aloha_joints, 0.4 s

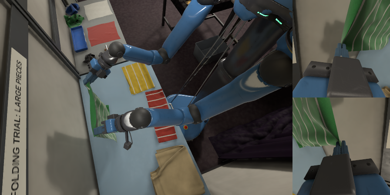R joints -7 28 104 5 -70 -84, 733 -122 1236, 86 18 -47, 49 -7 87, 6. L joints -5 27 104 7 -69 -85, 733 136 1229, 87 -18 -47, -49 -8 -87, 2. Torso joints 796. Base. Camera 550 319 1826, -10 -39 -91, -94 34 -4
[-0.085, 0.469, 1.817, 0.114, -1.205, -1.490, 0.03, -0.114, 0.486, 1.819, 0.086, -1.228, -1.469, 0.06, 0.796, 0.000, 0.000, 0.000]

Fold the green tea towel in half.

[-0.083, 0.476, 1.706, 0.117, -1.124, -1.507, 0.02, -0.107, 0.502, 1.718, 0.104, -1.165, -1.493, 0.01, 0.796, 0.000, 0.000, 0.000]
